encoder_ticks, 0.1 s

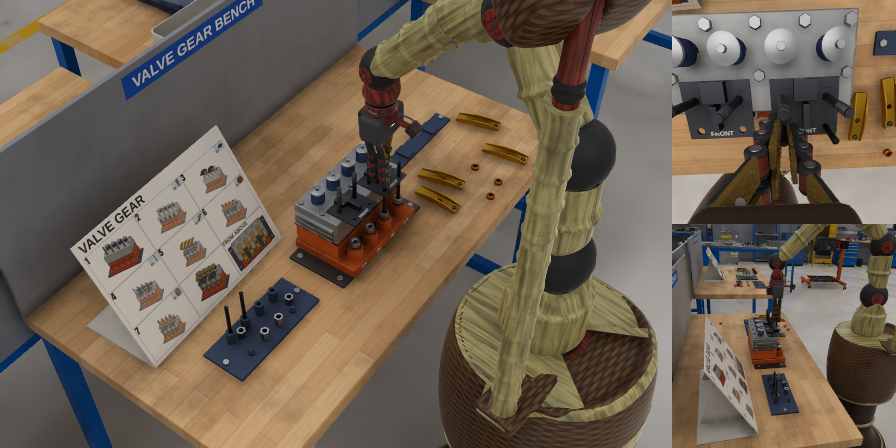R joints 7 2 28 108 -2 44 -15, 492 -60 184, -2 -2 -100, 16 -99 1, 6. Torso joints 189. Base. Camera -424 941 1451, 50 -47 -72, -70 -71 -2
2126,2070,2362,3272,2031,2544,1877,6,189,0,0,2048

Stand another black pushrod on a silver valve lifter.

2126,2070,2363,3271,2031,2543,1877,20,189,0,0,2048
